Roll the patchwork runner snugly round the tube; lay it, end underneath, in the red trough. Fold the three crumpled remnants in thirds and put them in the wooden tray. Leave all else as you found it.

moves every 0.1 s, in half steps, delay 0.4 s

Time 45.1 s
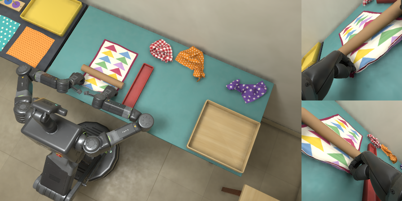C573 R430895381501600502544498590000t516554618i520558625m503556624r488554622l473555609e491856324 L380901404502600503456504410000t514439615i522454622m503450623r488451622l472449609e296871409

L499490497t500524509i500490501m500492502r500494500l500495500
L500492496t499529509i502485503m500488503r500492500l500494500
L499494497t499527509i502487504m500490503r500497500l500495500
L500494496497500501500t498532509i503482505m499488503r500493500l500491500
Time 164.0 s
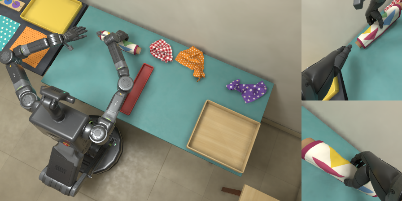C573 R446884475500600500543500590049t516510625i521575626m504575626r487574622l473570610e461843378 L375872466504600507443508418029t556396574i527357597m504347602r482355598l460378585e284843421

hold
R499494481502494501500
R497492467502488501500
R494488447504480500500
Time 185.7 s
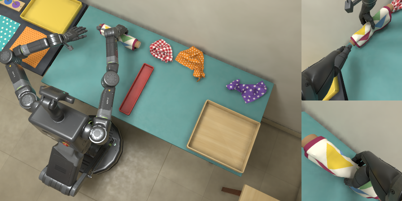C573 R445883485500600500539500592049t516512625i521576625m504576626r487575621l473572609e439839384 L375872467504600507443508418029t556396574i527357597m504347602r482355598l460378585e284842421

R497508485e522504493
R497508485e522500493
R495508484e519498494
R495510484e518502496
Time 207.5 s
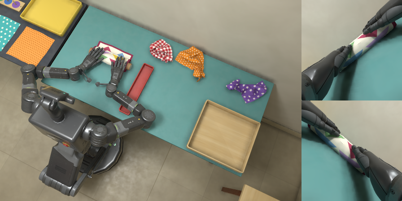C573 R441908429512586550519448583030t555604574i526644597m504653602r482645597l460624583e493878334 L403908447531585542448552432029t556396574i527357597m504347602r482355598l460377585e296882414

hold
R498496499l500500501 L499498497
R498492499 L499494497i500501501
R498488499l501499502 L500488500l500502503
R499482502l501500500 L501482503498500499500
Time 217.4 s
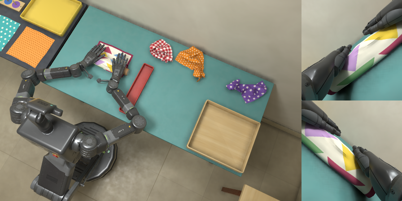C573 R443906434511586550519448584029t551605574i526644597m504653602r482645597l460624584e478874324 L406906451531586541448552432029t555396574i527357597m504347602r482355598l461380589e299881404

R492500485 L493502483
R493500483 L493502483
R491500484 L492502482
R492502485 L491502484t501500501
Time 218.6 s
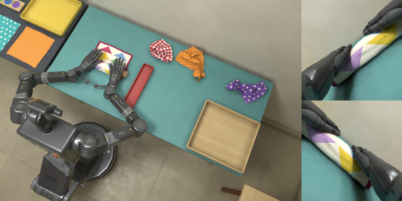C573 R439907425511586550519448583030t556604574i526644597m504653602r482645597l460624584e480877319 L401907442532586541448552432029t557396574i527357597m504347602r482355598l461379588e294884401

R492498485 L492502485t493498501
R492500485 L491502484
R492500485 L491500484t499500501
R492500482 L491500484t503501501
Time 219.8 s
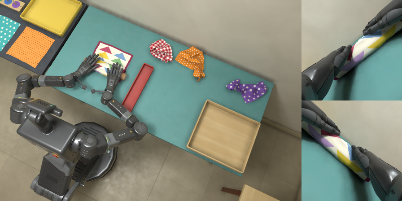C573 R434907416511586550519448583030t556604574i526644597m504653602r482645597l460624584e480879314 L397907433531586541449552432029t554396574i527357597m504347602r482355598l461379588e290886398

R492498485 L492502482l499497495
R492500485t501500500 L493502483t501500499l500500499
R491500484 L492500485t497499499l500500498
R491500484 L491502484l500500498
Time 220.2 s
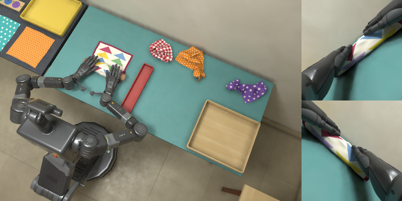C573 R433908413512586550519448584030t555604574i526644597m504653602r482645597l460624584e481880313 L395907430531586541448552432030t557397575i527357597m504347602r482355598l461380589e288887397

R492498485 L492502482t498499500l500499497
R493500483 L492502482l499499497
R493500483 L493502483l499499496
R492500485 L492502485l499498494
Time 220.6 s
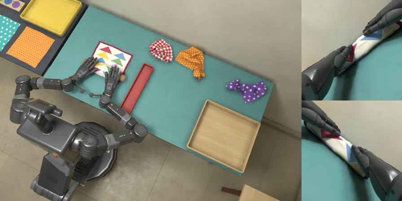C573 R431908410512586550519448584030t556604574i526644597m504653602r482645597l460624584e481881311 L394908427531585542448552432030t557397574i527357597m504347602r482355598l460379587e287887396

R492500485 L492500485l499496491
R492500485l499500499 L492498485l500498499
R493500487 L495498488l500501504
R496500491l499500499 L496500491
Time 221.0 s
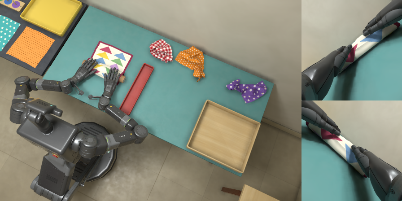C573 R430908407512586550519448584030t556604574i526644597m504653602r482645597l460624584e481882310 L392908424531586541448552432029t556396574i527357597m504347602r482355598l460377586e286888395

R497500494
hold
Rl500500498
Rl500501497 Ll501501502
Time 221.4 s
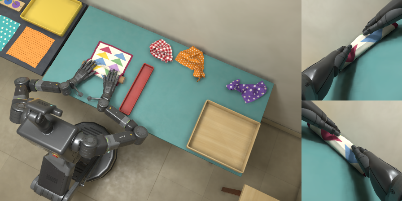C573 R429908404512586550519448583030t556604574i526644597m504653602r482645597l460623585e480882309 L391908421531586541448552432029t555396575i527357597m504347602r482355598l460375582e285889394

Rl500502496
Rl499502495 Ll501502502
R500496500l499503493 L501496498
R500490500l499504493 L500490500
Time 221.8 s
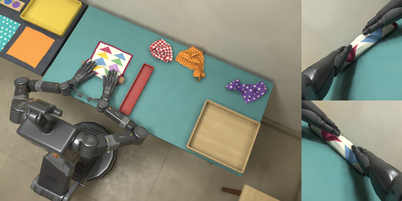C573 R428908403512586550519448583030t556604574i526644597m504653602r482645597l460623585e480883309 L391908421531586541448552432029t555396575i527357597m504347602r482355598l460376584e285889394

R501484503l499504492 L502482501
R503480504l500500499 L503478506500498500500
R504478509499500502500l501498502 L507478513l499500500
R508480518 L510480519l499499499
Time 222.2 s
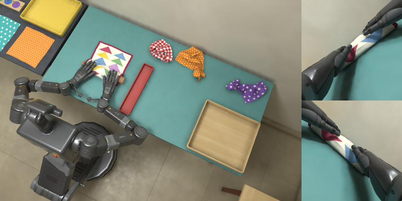C573 R428908403512586550519449584030t556604574i526644597m504653602r482645597l459625583e480883309 L391908421531586541448552432029t555396575i527357597m504347602r482355598l460377585e285889394

R513484530 L513484530
R517488536l500501499 L517486536
R517492536l500501499 L517492536
R516496534e499490518 L516494534e513488514
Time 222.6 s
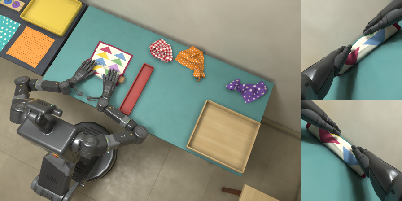C573 R429905404511586550519449584030t556604574i526644597m504653602r482645597l460624584e481881310 L392905422531586541449551431029t555396575i527357597m504347602r482355598l461378586e286888395

R513502527l499501498e500492513 L513502527
R509506521 L509506521
R507510513 L506510514
R504508509l500501499 L504508509
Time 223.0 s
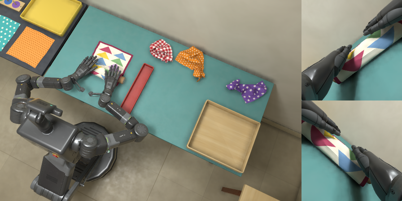C573 R432903411511586550519449584030t556604574i526644597m504653602r482645597l460623585e481880313 L395903429531586541449551431029t555396575i527357597m504347602r482355598l460377585e289887398

R503506506 L503506506
R502504505 L503504504
Rl500501498
L500500500
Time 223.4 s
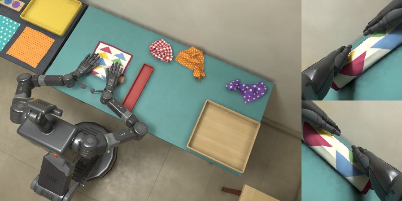C573 R434904416511586550519449584030t556604574i526644597m504653602r482645597l460622586e481879315 L397904434531586541449551431029t555396575i527357597m504347602r482355598l460377585e291886399

R499498497
Rl500501499
hold
R498500499l500502498 L499500497
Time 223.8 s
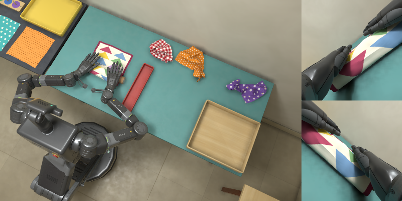C573 R435906417511586550519449584030t556604574i526644597m504653602r482645597l460623585e480879315 L398905435531586541449551431029t555396575i527357597m504347602r482355598l460377585e291886399

R498502499l500502498 L499502497
R498502499 L499506497
R499502497501500498500 L498506499
R499502497 L500506500500502500500
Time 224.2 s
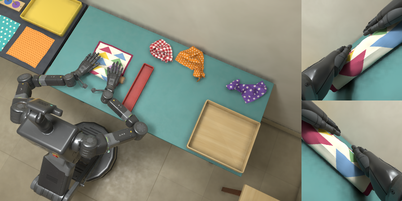C573 R435906417511586550519449584030t556604574i526644597m504653602r482645597l460623585e480879315 L398905435531586541449551431029t555396575i527357597m504347602r482355598l460377585e291886399

Rl500499501 L498506499
R500502500 L498506499
Rl500499501 L498504499
R500500500
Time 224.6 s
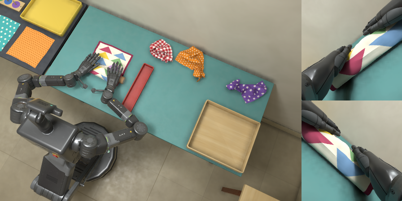C573 R435907417511586550519449584030t556604574i526644597m504653602r482645597l460624584e480880315 L398907435531586541449551431029t555396574i527357597m504347602r482355598l460377585e291887398

R501500498500502500500 L498502499
Rt499500501 Lt500501501
hold
Lt501502502
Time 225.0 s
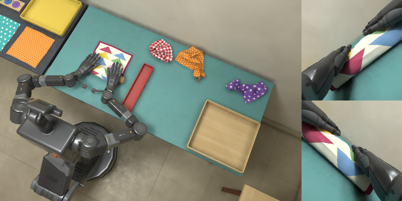C573 R435907417511586550519448584029t556604574i526644597m504653602r482645597l460623585e480880315 L398907435531586541448551432028t555395574i527357597m504347602r482355598l460377585e291887398

Rt499500501
Rt500499501 L501502498
Rt501499501 Lt502501501
Rt500499501 Lt503501501
R498500499 L499502497
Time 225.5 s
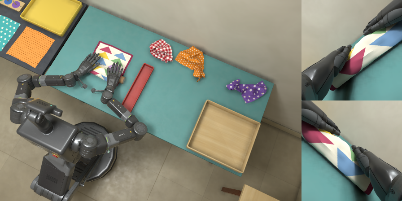C573 R435907417512586550520448583029t556604574i526644597m504653602r482645597l460623585e480880315 L398907435532586541449551431028t554396574i527357597m504347602r482355598l460377585e291887398

hold
Lt501501501
hold
Rt502499501
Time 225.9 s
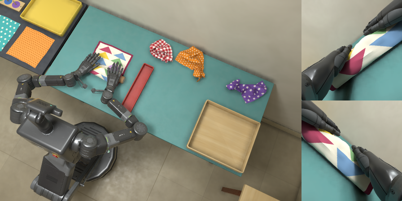C573 R435907417512586550520448583029t555604574i526644597m504653602r482645597l460623585e480880315 L398907435532586541449552431029t557397575i527357597m504347602r482355598l460377585e291887398

L499502497
R498500495 L498502495
R496500491 L496502491
R495500488t501500500 L493502487t499500500
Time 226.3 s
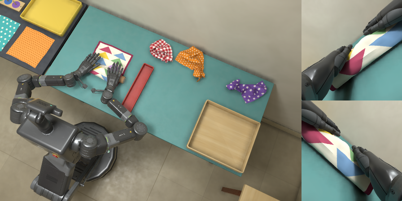C573 R435907417511586550520448583030t554604575i526644597m504653602r482645597l460623585e480880315 L398907435532586541448552432030t557397575i527357597m504347602r482355598l460377585e291887398

R494500486 L493502487
R494500486 L492502485
R492500485 L492502485
R492500485t501499500 L492502485
